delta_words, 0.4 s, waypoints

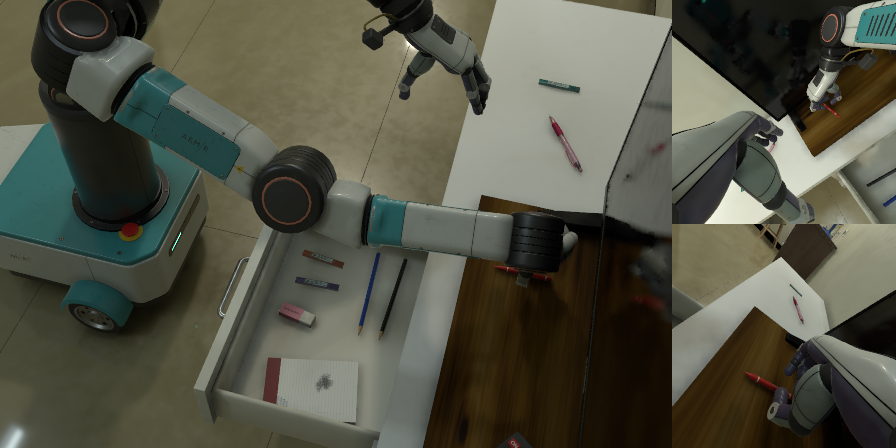R 299 1032 719, 6 100 -3, 44 0 90, 5, tips 17 30 104, 18 65 105, 6 36 86, -9 31 78, -18 33 70. L 161 854 903, 0 100 0, -96 0 28, 93, tips 15 10 122, 21 -103 119, 4 -105 123, -13 -106 119, -28 -102 98. Camera 1195, 0 79 61, 100 0 0

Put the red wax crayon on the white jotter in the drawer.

R left 2 down 29 tipaway 0 open 1t500500500i499500500m500500501r500500500l500500500 L right 0
